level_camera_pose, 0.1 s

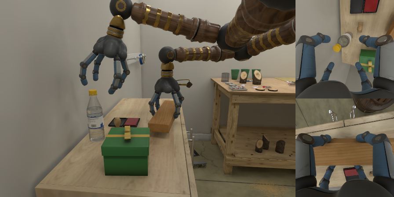R 92 311 910, 0 100 -1, -88 0 -48, 117, tips 0 -70 178, 65 -6 178, -6 67 179, -66 7 178. L -177 124 728, -31 95 4, 75 22 62, 125, tips 0 73 179, 72 0 179, 0 -72 179, -72 0 179. Camera 370, 0 25 97, 100 2 0
R523578478500600499412500452117t500500500i500500500m500500500r500500500 L456531432469595504575522562125t500500500i500500500m500500500r500500500

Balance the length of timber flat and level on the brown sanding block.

R523578477501600499412500453102t498523496i471524492m526470492r530474491 L456531432469595503575522562126
